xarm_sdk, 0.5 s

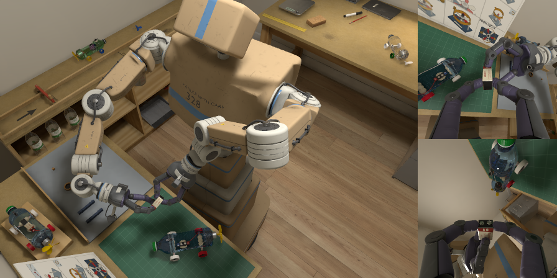R 443 24 157, -36 91 -22, -57 -40 -71, 21, tips 0 -22 130, 0 15 131. L 416 28 181, 61 -33 -72, 4 -89 45, 10, tips 0 14 145, 0 -13 146. Base. Camera 710 410 1087, -50 -34 -79, -56 83 0
right.set_servo_cartesian([442.5, 23.9, 157.3, -107.0, 41.7, 10.3])
right.set_gripper_position(140)
right.move_thumb(0.0, -21.9, 129.9)
right.move_index(0.0, 15.5, 130.7)
left.set_servo_cartesian([416.0, 28.1, 181.1, 148.2, -32.1, 21.1])
left.set_gripper_position(69)
left.move_thumb(0.0, 14.1, 144.9)
left.move_index(0.0, -12.7, 145.7)
base.move(0.0, 0.0, 0.0)

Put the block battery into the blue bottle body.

right.set_servo_cartesian([443.0, 23.4, 156.9, -106.9, 41.9, 10.4])
right.set_gripper_position(278)
right.move_thumb(0.0, -31.1, 130.6)
right.move_index(0.0, 27.6, 130.3)
left.set_servo_cartesian([415.3, 28.1, 181.7, 148.1, -32.1, 21.1])
left.set_gripper_position(0)
left.move_thumb(0.0, -18.9, 124.2)
left.move_index(0.0, 31.9, 111.3)
base.move(0.1, 0.1, 0.0)
